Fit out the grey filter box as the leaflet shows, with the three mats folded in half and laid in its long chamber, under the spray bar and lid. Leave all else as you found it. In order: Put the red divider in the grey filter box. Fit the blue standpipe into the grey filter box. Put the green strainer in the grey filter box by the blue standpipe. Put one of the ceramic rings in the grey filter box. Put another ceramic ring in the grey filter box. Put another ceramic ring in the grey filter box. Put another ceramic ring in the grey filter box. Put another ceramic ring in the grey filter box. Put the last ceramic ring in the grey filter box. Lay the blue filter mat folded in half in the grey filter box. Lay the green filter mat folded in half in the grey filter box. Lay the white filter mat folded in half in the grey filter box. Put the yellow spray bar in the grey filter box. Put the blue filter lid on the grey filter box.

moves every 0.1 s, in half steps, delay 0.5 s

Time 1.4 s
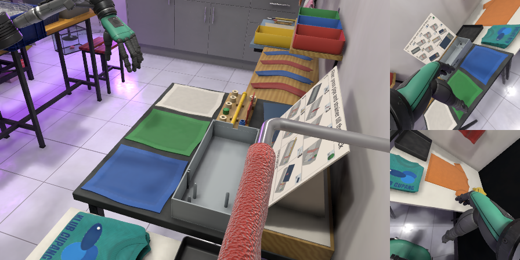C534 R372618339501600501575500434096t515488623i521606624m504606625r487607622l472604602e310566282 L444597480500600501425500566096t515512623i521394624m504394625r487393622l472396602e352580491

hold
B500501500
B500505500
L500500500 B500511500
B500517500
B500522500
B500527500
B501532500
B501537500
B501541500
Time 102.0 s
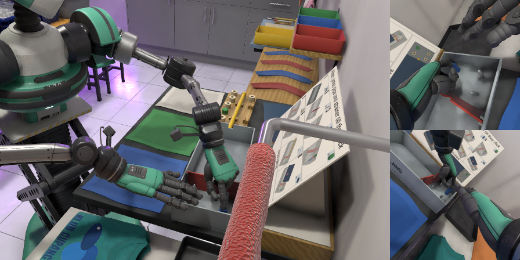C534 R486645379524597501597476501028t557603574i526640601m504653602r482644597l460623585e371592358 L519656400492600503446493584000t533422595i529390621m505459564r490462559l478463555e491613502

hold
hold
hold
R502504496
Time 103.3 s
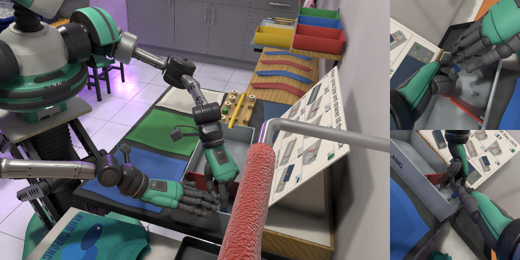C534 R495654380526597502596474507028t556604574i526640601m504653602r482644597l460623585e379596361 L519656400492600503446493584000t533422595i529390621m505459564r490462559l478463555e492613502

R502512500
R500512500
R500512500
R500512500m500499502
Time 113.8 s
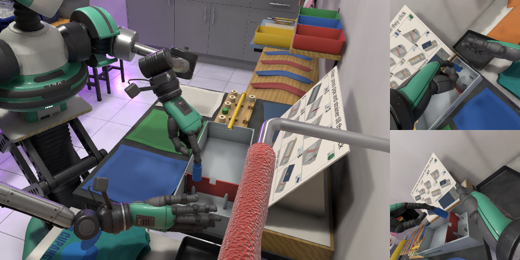C534 R498630378554505584584503445028t555604574i526641600m504653602r482645598l460623585e378592361 L495622402489599501416491553000t533422595i529390621m505459564r490462559l478463555e493601494

hold
R500498502 L498496502
L498496504i500500501
hold
hold
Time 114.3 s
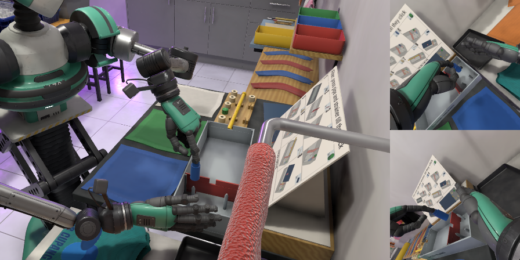C534 R498630379556502583583504444028t555604574i526641600m504653602r482645598l460623585e378594361 L495622402489599502415490552000t533422595i529391621m505459564r490462559l478463555e493601493

Li500499500
Rl500501498 Li500499499
Rt507495503i501500500m500499501 Li500499499
Rt522473517i499490510m501490509r500484513l500497503 Li500499499
Rt518443535i498476519m502474518r503439522l504468518 Li499501500
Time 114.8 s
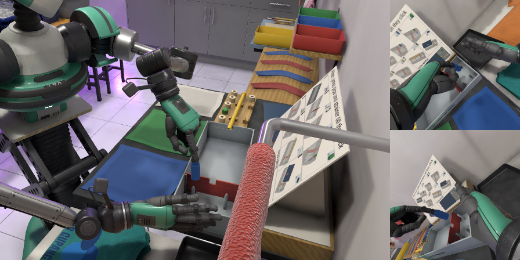C534 R498630379555502583583504444028t555604574i526641600m504653602r482645598l460623585e378594361 L494621403489599501415490552000t533422595i529390622m505459564r490462559l478463555e493601494

Rt488419545i498471519m502466519r506405494l513431508
Rt442411532i498477513m501469513r507420454l517425474
Rt443440514m501479505r499461450l510453457
Rt464468499m500489501r501492476l507489469 Li501500500
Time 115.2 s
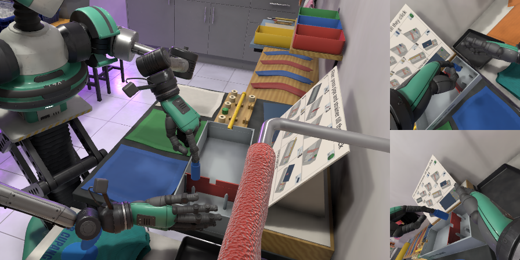C534 R498630379555502583583504444030t560601576i526640602m504652603r482644598l460622586e378594361 L494621403489599502415490552000t533422595i529390621m505459564r490462559l478463555e493601494

Rt488489497r501499493l503499490
Rt496496499r501500496l501501496
Rl501500497
Rt499500500r500501499l501500498
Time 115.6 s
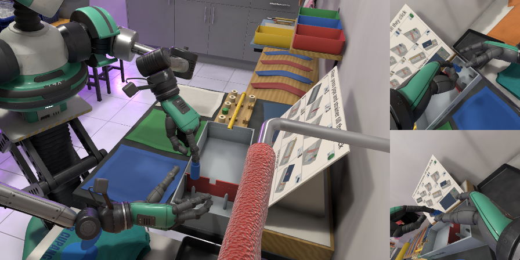C534 R498630379555502583583504445089t538507626i524609623m506614625r488542582l473542582e378594361 L494621403489599502415490552000t533422595i528391621m505459564r490462559l478463555e493601494

Rt500502500i500498500m500498500l501500499 Li500499500
R502498504t500507501i500493500m500492500
R503496506t500512501i501489500m500488500
R505492511498500498500t499515500i501491499m500488500
